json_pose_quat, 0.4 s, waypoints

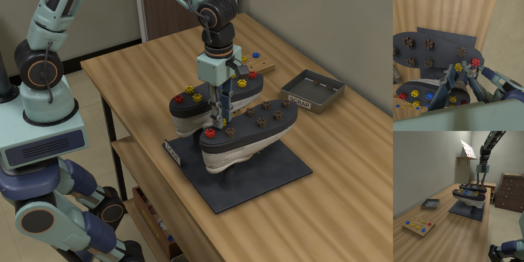R 408 -291 220, 1 0 -100, -86 -50 -1, 22. Base. Camera -14 -1314 1044, 26 74 -62, 93 -37 -6
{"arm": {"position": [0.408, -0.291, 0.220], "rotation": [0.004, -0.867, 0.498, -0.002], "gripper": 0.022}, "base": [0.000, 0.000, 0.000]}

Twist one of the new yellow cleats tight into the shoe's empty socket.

{"arm": {"position": [0.407, -0.290, 0.220], "rotation": [0.004, -0.569, 0.822, 0.002], "gripper": 0.000}}
